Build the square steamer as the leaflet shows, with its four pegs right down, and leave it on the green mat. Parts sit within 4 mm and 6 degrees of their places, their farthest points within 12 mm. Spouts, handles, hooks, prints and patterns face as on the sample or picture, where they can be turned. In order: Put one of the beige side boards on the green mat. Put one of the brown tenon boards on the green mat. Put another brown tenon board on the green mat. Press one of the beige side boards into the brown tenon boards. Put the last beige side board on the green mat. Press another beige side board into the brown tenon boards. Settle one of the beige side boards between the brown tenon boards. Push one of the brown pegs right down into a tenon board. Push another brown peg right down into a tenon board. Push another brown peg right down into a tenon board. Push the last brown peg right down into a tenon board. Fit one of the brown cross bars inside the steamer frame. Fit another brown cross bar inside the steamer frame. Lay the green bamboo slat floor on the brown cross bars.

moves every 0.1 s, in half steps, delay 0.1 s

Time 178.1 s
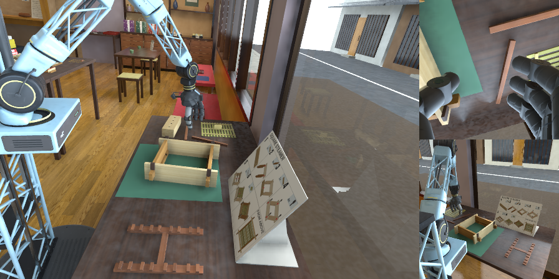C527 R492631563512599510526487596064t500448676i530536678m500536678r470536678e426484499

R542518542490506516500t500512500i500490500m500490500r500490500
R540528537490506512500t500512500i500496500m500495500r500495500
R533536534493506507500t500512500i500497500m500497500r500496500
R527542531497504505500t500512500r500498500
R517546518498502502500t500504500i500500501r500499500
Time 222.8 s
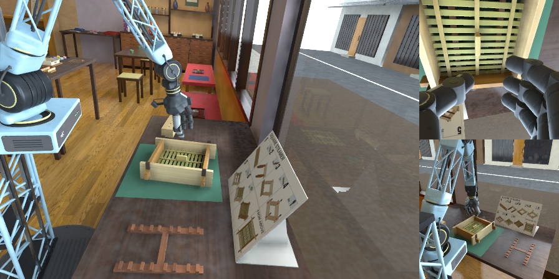C527 R480614501522596516507482598041t500467676i530531679m500530678r470531678e400459450

R502478502
hold
hold
hold
hold
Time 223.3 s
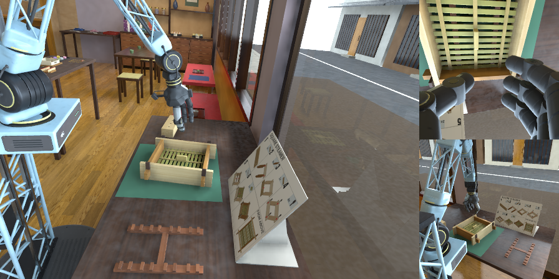C527 R480610501521596517507482598041t500467676i530531679m500530678r470531678e399458449

hold
hold
hold
hold
hold
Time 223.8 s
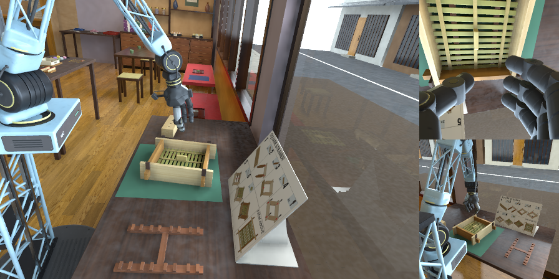C527 R480610501521596517507482598041t500467676i530531679m500530678r470531678e399458449

hold
hold
hold
hold
hold
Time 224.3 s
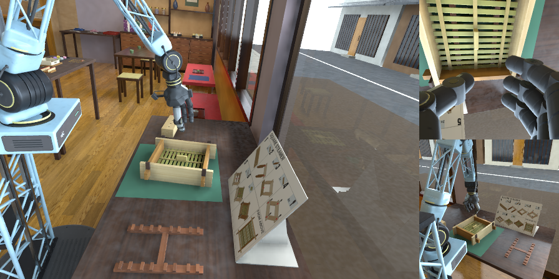C527 R480610501521596517507482598041t500467676i530531679m500530678r470531678e399458449

done
